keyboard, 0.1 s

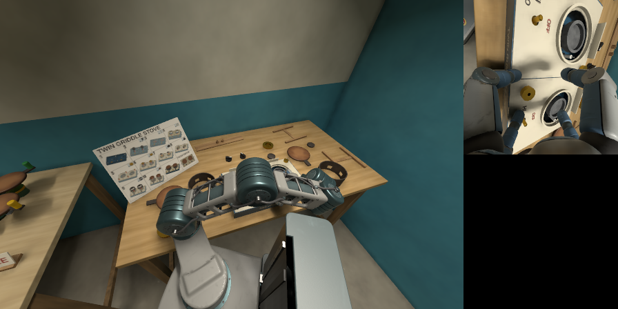R 223 630 458, -23 82 51, 35 -42 84, 99, tips 0 -58 156, 60 0 158, 0 60 158, -60 0 158. Base. Head -77 42. Camera 724, 0 67 74, 100 0 0

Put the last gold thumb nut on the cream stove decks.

> d1 r9 s3 k1 e2 z32 thumb 0 -3 -1 ring 1 0 0
